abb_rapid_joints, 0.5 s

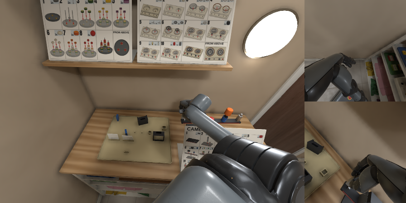R joints -36 40 19 128 22 -65 37, 369 -524 1107, 2 -6 -100, 85 -52 4, 13, tips 17 31 124, 25 61 125, 6 59 125, -14 43 56. L joints -28 6 9 74 61 -34 19, 245 303 725, 26 -76 -60, -49 -64 59, 96, tips 17 13 122, 29 -106 123, 6 -107 125, -18 -107 121. Torso joints 894. Base. Head -40 42. Camera 114 -54 1656, 57 -48 -67, -64 -77 0
T_ROB_R: MoveAbsJ [-35.5,39.7,19.2,127.9,22.0,-64.5,36.7], vmax, fine, tool0;
T_ROB_R: g_MoveTo 12.6;
T_ROB_R: Set_thumb [17.1,30.6,123.6];
T_ROB_R: Set_index [24.7,60.6,124.6];
T_ROB_R: Set_middle [5.6,58.9,124.6];
T_ROB_R: Set_ring [-13.6,43.3,56.5];
T_ROB_L: MoveAbsJ [-27.6,6.5,9.3,73.7,61.3,-34.4,19.2], vmax, fine, tool0;
T_ROB_L: g_MoveTo 96.0;
T_ROB_L: Set_thumb [16.9,12.7,121.9];
T_ROB_L: Set_index [29.1,-106.0,123.5];
T_ROB_L: Set_middle [5.6,-106.9,124.6];
T_ROB_L: Set_ring [-18.0,-107.0,121.0];
Set_torso [894.1];
Set_base [0.0,0.0,0.0];
Set_head [-39.9,41.9];

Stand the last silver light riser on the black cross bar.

T_ROB_R: MoveAbsJ [-37.1,39.4,20.8,126.8,23.9,-62.1,34.4], vmax, fine, tool0;
T_ROB_R: g_MoveTo 0.0;
T_ROB_R: Set_thumb [17.8,40.4,121.3];
T_ROB_R: Set_index [24.8,56.0,123.3];
T_ROB_R: Set_middle [5.6,53.4,122.3];
T_ROB_R: Set_ring [-13.5,43.3,56.4];
T_ROB_L: MoveAbsJ [-27.6,6.5,9.3,73.7,61.2,-34.4,19.3], vmax, fine, tool0;
Set_base [0.0,-0.1,0.0];
